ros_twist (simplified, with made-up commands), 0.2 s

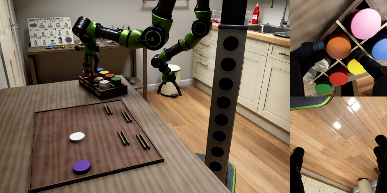R 246 -268 660, -2 -16 -99, 100 -1 -2, 126, tips 0 -75 146, 12 74 147, -12 74 147. L 534 193 917, 0 3 -100, 9 -99 -3, 50, tips 0 33 144, 12 -34 146, -12 -33 146. Base. Camera -155 1281 1308, 32 -86 -39, -94 -35 0

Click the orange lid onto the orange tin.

right_twist: {linear: {x: 0.000, y: 0.000, z: 0.000}, angular: {x: 0.00, y: 0.00, z: 0.00}}
right_gripper: {position: 0.126}
right_thumb: {thumb_x: 0.000, thumb_y: 0.000, thumb_z: 0.000}
right_index: {index_x: 0.000, index_y: 0.000, index_z: 0.000}
right_middle: {middle_x: 0.000, middle_y: 0.000, middle_z: 0.000}
left_twist: {linear: {x: 0.000, y: 0.000, z: 0.004}, angular: {x: -0.01, y: 0.02, z: 0.00}}
left_gripper: {position: 0.052}
left_thumb: {thumb_x: 0.000, thumb_y: 0.005, thumb_z: 0.003}
left_index: {index_x: 0.000, index_y: -0.002, index_z: 0.005}
left_middle: {middle_x: 0.000, middle_y: -0.005, middle_z: 0.002}
cmd_vel: {linear: {x: 0.000, y: 0.000}, angular: {z: 0.00}}
